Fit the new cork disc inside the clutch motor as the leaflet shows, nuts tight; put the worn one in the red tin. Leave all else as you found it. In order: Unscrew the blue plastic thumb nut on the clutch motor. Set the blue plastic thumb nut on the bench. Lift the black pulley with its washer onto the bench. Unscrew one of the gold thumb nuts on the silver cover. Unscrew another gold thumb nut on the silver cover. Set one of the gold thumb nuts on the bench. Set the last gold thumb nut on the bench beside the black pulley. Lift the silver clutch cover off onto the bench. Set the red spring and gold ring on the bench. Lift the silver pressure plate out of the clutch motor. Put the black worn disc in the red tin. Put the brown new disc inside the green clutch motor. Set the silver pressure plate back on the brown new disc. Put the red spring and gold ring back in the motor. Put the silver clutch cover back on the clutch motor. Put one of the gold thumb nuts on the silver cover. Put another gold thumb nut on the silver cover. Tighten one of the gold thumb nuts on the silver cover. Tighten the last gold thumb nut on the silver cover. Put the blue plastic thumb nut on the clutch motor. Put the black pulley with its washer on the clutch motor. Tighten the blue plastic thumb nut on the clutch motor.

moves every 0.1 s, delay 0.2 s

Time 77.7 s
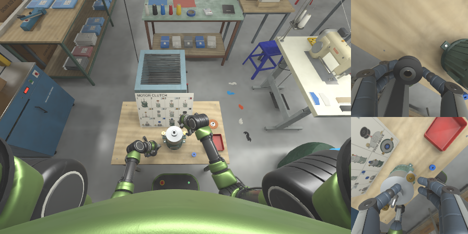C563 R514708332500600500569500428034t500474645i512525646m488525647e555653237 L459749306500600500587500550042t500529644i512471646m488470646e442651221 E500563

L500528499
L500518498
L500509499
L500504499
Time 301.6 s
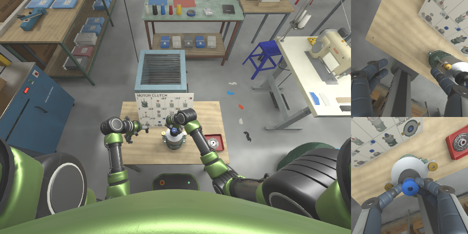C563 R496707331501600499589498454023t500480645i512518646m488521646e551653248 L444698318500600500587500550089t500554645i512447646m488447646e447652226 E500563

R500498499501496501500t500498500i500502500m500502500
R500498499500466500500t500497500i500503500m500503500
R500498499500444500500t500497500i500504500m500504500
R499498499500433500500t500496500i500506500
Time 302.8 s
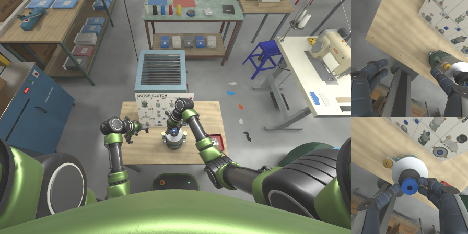C563 R496707331500600501573500568034t500473645i512525647m488524647e544651262 L443698318500600500587500550089t500554645i512447646m488447646e446652226 E500563

R501500499500514500500t500504500i500495500m500501500
R501500499500537500500t500499500i500495500m500501500
R500500499500557500500t500504499i500497499m500496499
R500500499500568500500t500511496i500493497m500490497
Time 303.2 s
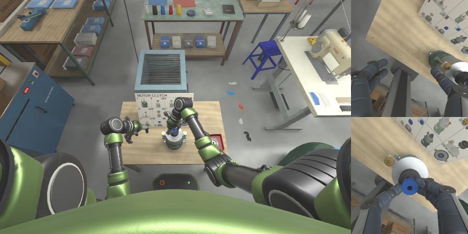C563 R496707331500600500573500568027t500477646i512520647m488522647e543651264 L443698318500600500587500550089t500554645i512447646m488447646e446652226 E500563

R500500499500572501500t500519493i500488495m500484495
R500500499501573501500t500521491i500485494m500483494
R500499499501572501500t500520492
R500499499501569501500
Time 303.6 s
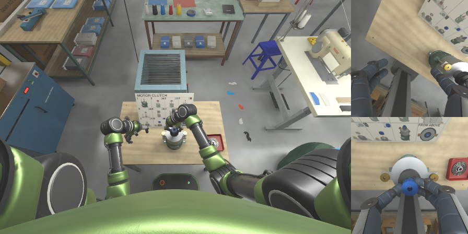C563 R496707331501600499600499499023t500479645i512518646m488520646e548653254 L443698318500600500587500550089t500554645i512447646m488447646e446652226 E500563

R500499499502558501500
R500499500502537501500
R499499499502518501500
hold
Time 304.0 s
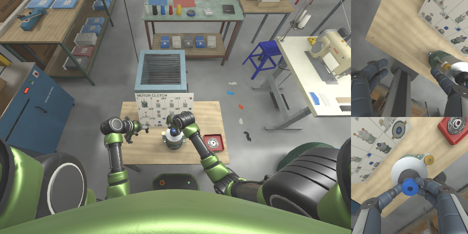C563 R496707331501600499573499432023t500479644i512518646m488520646e552654245 L443698319500600500587500550089t500554645i512447646m488447646e446652226 E500563

hold
hold
R499498499t500515494i500488496m500487496
R499498499500495500500t500506498i500495499m500495499
R499498498500477500500t500499500i500501500m500501500
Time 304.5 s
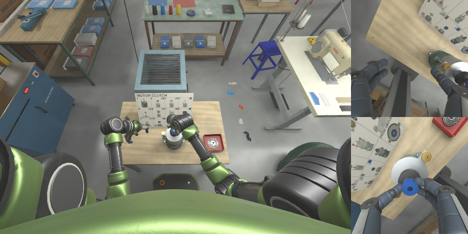C563 R496707331500600500567500425023t500479644i512518646m488520646e552654244 L443698319500600500587500550089t500554645i512447646m488447646e446652226 E500563

R499497498500456500500t500498500i500502500m500502500
R499497498500439500500t500497500i500503500m500503500
R499497499500431501500t500497500i500504500m500504500
R500498499500428501500
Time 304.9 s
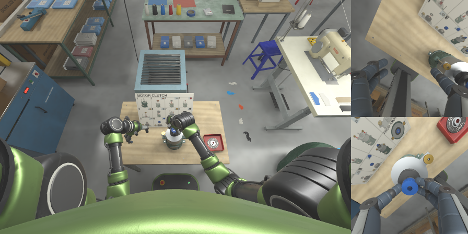C563 R496707331501600499580499440027t500477645i512520646m488522647e552654245 L443698319500600500587500550089t500554645i512447646m488447646e446652226 E500563

R500498500500428501500i500503500m500503500
R500499500500428501500i500502500
R500500499500430501500t500502501i500497500m500497500
R500500499499449501500t500503501i500495500m500495500
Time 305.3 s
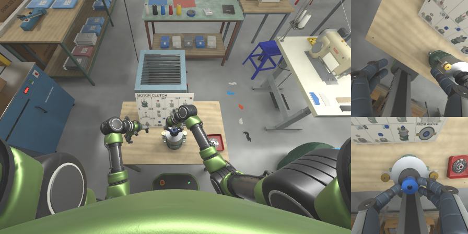C563 R496707331501600500599499516034t500474645i512524646m488525647e548653255 L443698319500600500587500550089t500554645i512447646m488447646e446652226 E500563

R500500498499471500500t500504501m500495500
Rt500505500i500495500m500495500
R500500499500501500500t500505500i500500499m500499500
R500500499500521500500t500504499i500497499m500497499
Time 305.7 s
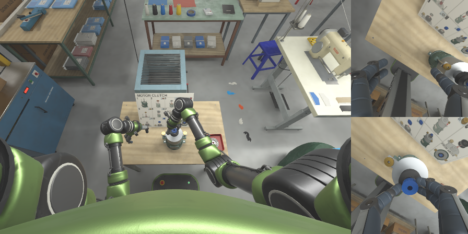C563 R496707330500600500570500572028t500476646i512521647m488522647e544651264 L443698318500600500587500550089t500554645i512447646m488447646e447652225 E500563

R500500499500543500500t500511496i500491497m500491497
R501500500500561500500t500518492i500484495m500484495
R501500500500569500500t500520491i500483494m500483494
R501500500501572500500t500520491i500483494m500483494
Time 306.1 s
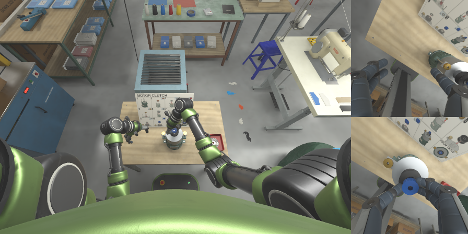C563 R496707331500600500581500559025t500479646i512521646m488522647e545651262 L443698318500600500587500550089t500554645i512447646m488447646e447652226 E500563

R501499499501573501500
R501499499501571501500
R501499499501568501500t500518493i500485495m500485495
R500499499502551501500t500509497i500493498m500493498
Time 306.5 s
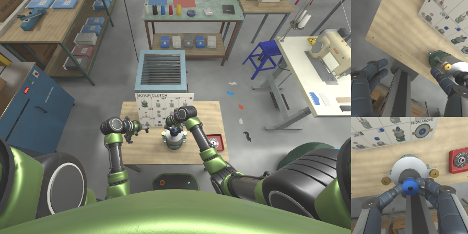C563 R496707331502600499599498483023t500480645i512519646m488520646e550653250 L443698319500600500587500550089t500554645i512447646m488447646e447652226 E500563

Rt500500499i500501500m500501500
R500499499501496501500t500499500i500502500m500502500
R500498499500466500500t500498500i500503500m500503500
R500498499500444500500t500497500i500504500m500504500
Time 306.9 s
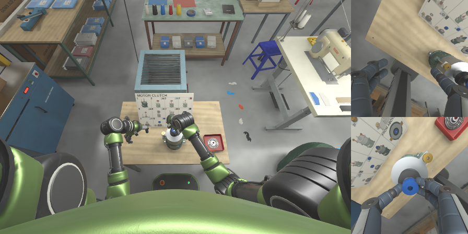C563 R496707331500600500570500428025t500479645i512520646m488521646e552654244 L443698319500600500587500550089t500554645i512447646m488447646e446652226 E500563

R499498499501433500500t500496500i500505500m500505500
R499498499500429501500t500495500
R500498499500428501500m500502500
R500498499500428501500t500499500
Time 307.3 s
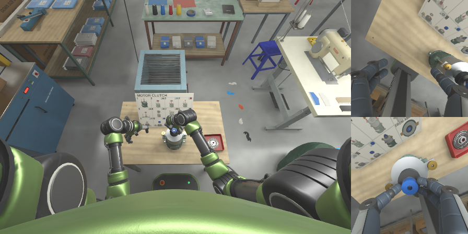C563 R496707331501600499595499469033t500475645i512524646m488525646e550653248 L443698319500600500587500550089t500554645i512447646m488447646e446652226 E500563

R500499499500428501500m500499500
R500499499500442500500t500504500i500496500m500495500
R500500499499465500500
Rt500504500i500496500m500495500
